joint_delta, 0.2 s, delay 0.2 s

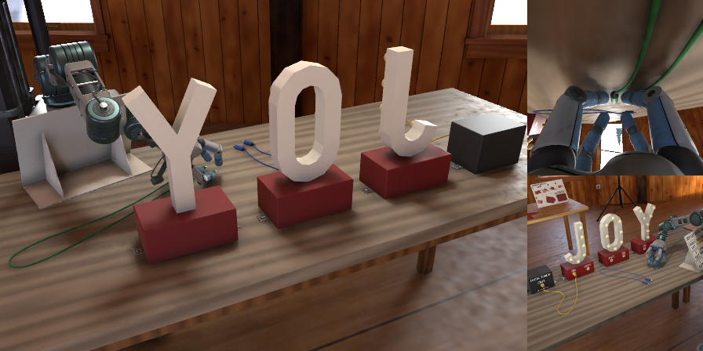R joints 93 -25 64 57 -74 45 -90, 441 -455 30, 55 45 -71, -5 86 50, 35, tips 0 -27 157, 27 0 157, 0 27 157, -27 0 158. Torso joints 535. Base. Camera 412 -1600 599, 13 87 -47, 99 -17 -3

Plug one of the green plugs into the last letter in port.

R508491510491503497497501t500499500i502500500m500500500r500500500 B500500500
